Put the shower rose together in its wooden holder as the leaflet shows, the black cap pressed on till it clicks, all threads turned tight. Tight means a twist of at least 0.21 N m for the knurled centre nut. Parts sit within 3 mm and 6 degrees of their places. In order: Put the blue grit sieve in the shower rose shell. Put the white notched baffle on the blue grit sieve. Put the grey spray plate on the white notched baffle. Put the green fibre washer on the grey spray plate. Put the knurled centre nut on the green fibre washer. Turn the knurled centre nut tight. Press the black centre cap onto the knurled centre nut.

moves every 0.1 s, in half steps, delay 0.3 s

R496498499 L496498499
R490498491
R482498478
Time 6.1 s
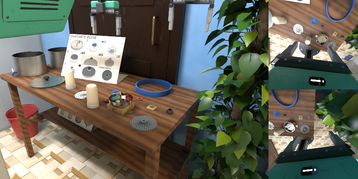C524 R548518414499600500591501459110e571410340 L471525459501600500592499460110e381477484

R467498457
R453498435501500498500
R444496424
R442498422
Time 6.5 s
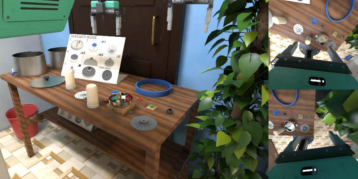C524 R545518410499600500591501459110e571410337 L471525459501600500592500460110e381477484

R452498437
R467500457e494492486
R480498475
R491498489
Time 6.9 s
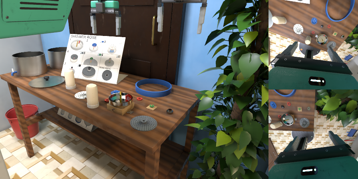C524 R534518395500600500591500459110e570408328 L471525459501600500592500460110e381477484

hold
hold
hold
R496498499501500498500
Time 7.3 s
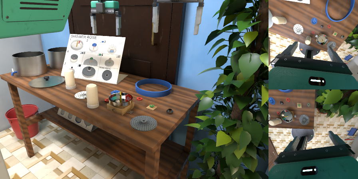C524 R532518392500600500591500459110e569407327 L471525459501600500592500460110e381477484

B500500499
B500500490
B500500474
B500500457
B500500444
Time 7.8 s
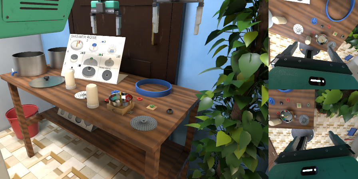C524 R532518391500600500591500458110e568407326 L472525459501600500591499459110e383477484

B500500435
B500500430
B500500431
B500500436
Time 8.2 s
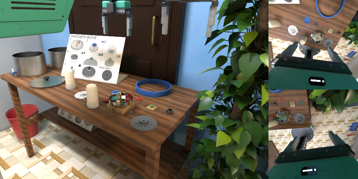C524 R538518374500600500584500445110e564407304 L489525450501600500584499446110e404477489

B500500446
B500500460
B500500477
hold
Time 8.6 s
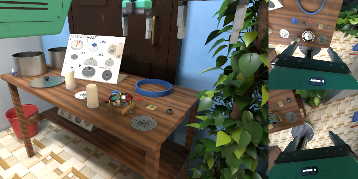C524 R541518352500600500572500431110e554407278 L507525436500600500573500431110e431477489

hold
hold
hold
hold
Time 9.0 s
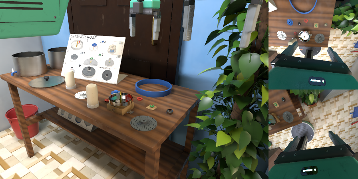C524 R541518347500600500569500428110e552407273 L511525432501600500570500428110e437477489

L489514509500498500496
L480532525500498500487
L466558544500496500500
L455576559500492500489
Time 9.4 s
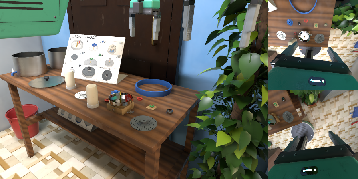C524 R542518347500600500569500428110e552407273 L510526433501600500570500429106e436477489

L449590566500492500500
L448594568500492500490
L447598570500492500500
L447598570500492500489
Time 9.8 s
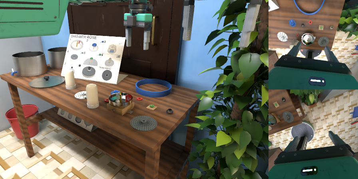C524 R541518348500600500569500428110e552407273 L503541444500600500573500432086e423484493

L445598571500492500500
L447596570500490500490
L447598570502490501500
L448596568502492499491
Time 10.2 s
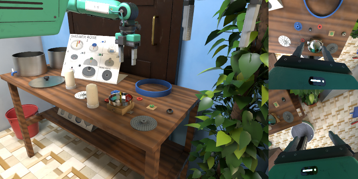C524 R541518347500600500569500428110e552407273 L492562459500600500577500436065e408492495

L451594565501492498500
L457590558500494500500
L469576539500496500500
L484556518
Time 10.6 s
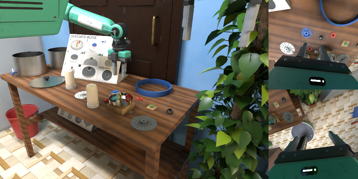C524 R541518348500600500569500428110e552407273 L482582473500600500581500441046e396498495

L494536505
L500520500
L499510498
L498504499
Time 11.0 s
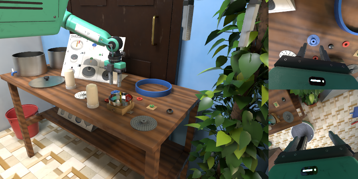C524 R541518348500600500569500428110e552407273 L478595479500600500582500443046e394502493

hold
hold
hold
hold
